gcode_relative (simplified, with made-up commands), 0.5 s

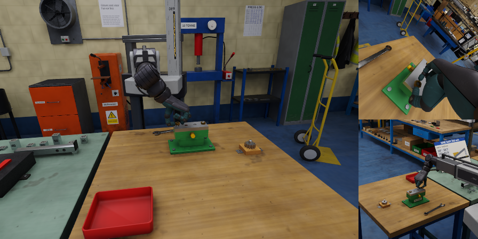R 597 298 97, 0 -1 -100, -45 90 0, 4, tips 18 29 105, 18 64 105, 7 32 71, -8 28 66, -17 31 57. Base. Camera 1295 414 394, -92 -15 -36, -15 99 -2

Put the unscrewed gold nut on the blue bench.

G91 G1 X1.1 Y-3.2 Z0.6 A-0.1 B-0.3 C-50.2 S4.7
M100 (thumb) -1.2 1.7 -0.5
M100 (middle) -1.0 3.1 12.9
M100 (ring) -0.1 1.0 6.7
M100 (little) -1.4 -0.1 8.8
